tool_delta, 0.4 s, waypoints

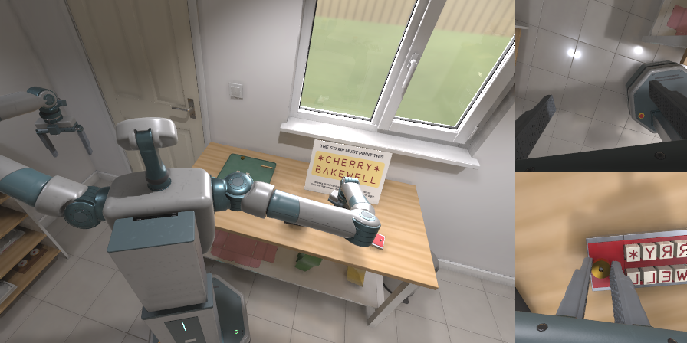R 446 1074 819, 0 100 0, 75 0 -66, 25. L -783 735 893, 0 100 0, 98 0 18, 128. Base. Camera 1112, 3 67 74, 100 -4 0

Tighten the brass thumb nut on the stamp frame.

R500500500500500558475 L500500500500500500500 B500500500
